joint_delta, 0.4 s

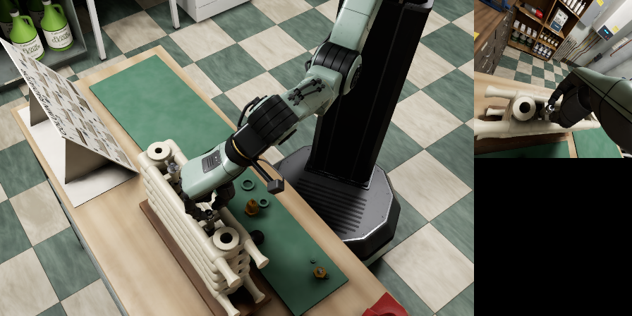R joints 8 39 80 -28 -93 43, 758 -177 261, 0 0 -100, 52 -86 0, 2, tips 7 39 147, 24 68 148, 8 52 83, -14 49 74. Torso joints 792. Base. Camera 1227 77 1126, -56 -23 -79, -38 93 0

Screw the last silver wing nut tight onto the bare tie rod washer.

R474577353406420745498t515529491i503476489m500500495r500502495 B500500500
